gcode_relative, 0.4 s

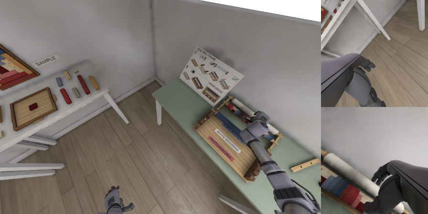R 410 -712 881, 18 -33 -93, 45 -81 38, 53, tips 15 13 124, 24 81 125, 5 81 125, -11 40 66, -27 37 59. L 84 265 753, -25 5 -97, -87 -45 20, 96, tips 15 12 123, 26 -105 124, 5 -106 125, -16 -106 122, -40 -102 103. Base. Camera 224 -10 1597, 47 -7 -88, -16 -99 0

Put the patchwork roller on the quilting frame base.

T1 G91 G1 X1.2 Y0.2 Z-16.5 A-0.1 B-0.5 C0.0 S53.1
